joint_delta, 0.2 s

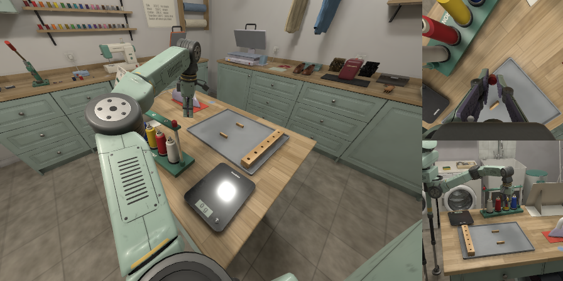R joints -14 116 91 60 73 104 67, 815 -176 1034, 4 9 -99, 91 -42 0, 16. Torso joints 616. Base. Head -24 40. Camera 234 -34 1355, 70 -31 -64, -40 -91 0

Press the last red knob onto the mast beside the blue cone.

R501500500499500500500484 B514534499 E501500
